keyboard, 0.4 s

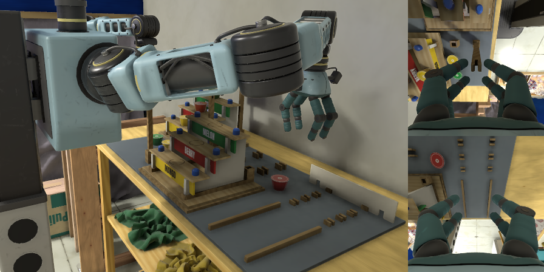R 235 238 786, 0 100 0, 54 0 -84, 55, tips 19 -36 131, 19 35 131, -19 35 131, -19 -35 131. L -175 257 1141, 0 100 0, -85 0 -53, 26, tips 18 21 130, 19 -21 131, -19 -19 131, -19 19 131. Base. Camera 477, 1 31 95, 100 -3 0

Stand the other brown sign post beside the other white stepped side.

L> a1 f1 x10 thumb 0 -2 0 index 0 5 0 middle 0 6 0 ring 0 -5 0
